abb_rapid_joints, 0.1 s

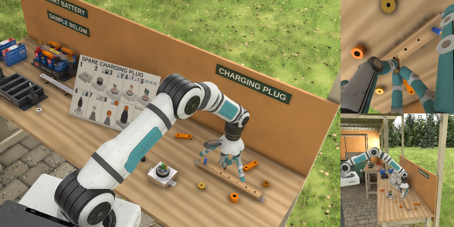R joints 27 56 77 0 47 -6, 632 -285 111, 0 0 -100, 94 -35 0, 6, tips 0 -11 146, 101 -33 140, 7 8 146, -7 9 147, -96 -32 142. Torso joints 831. Base. Camera -404 -348 1207, 73 22 -65, 33 -94 5
MoveAbsJ [26.5,56.3,76.8,0.1,46.7,-6.4], vmax, fine, tool0;
g_MoveTo 6.3;
Set_thumb [0.0,-11.5,146.4];
Set_index [100.5,-32.5,139.6];
Set_middle [6.5,8.3,146.5];
Set_ring [-6.8,9.2,146.7];
Set_little [-96.3,-31.8,142.3];
Set_torso [831.4];
Set_base [0.0,0.0,0.0];

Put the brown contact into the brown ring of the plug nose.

MoveAbsJ [23.0,50.5,85.0,0.1,44.5,-6.3], vmax, fine, tool0;
g_MoveTo 0.0;
Set_thumb [0.0,-3.0,141.7];
Set_index [100.4,-32.4,139.9];
Set_middle [2.2,2.8,142.8];
Set_ring [-2.4,3.2,142.6];
Set_little [-100.5,-33.1,139.3];
